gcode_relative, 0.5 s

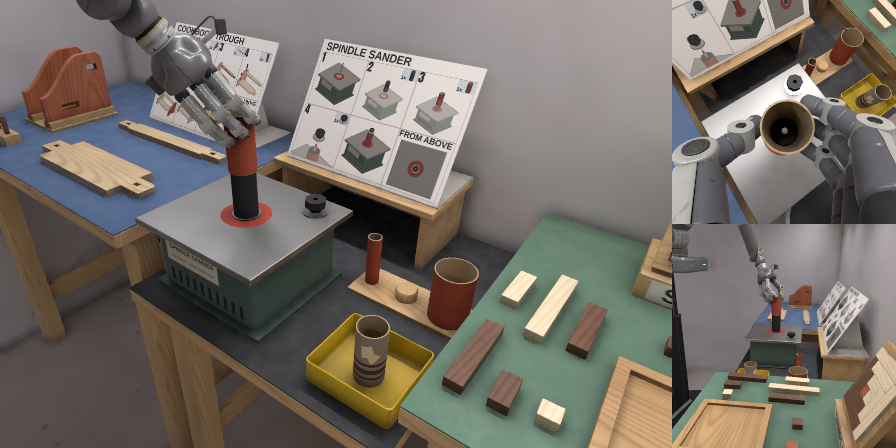R 607 81 1080, 54 -28 -79, -46 -89 0, 48, tips 0 -34 175, 30 26 177, 0 37 178, -30 30 177. Camera 129 -654 1399, 60 60 -53, 71 -70 3

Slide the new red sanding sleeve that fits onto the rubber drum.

G91 G1 X-0.2 Y-0.4 Z-78.8 A0.0 B0.1 C-0.1 S33.1
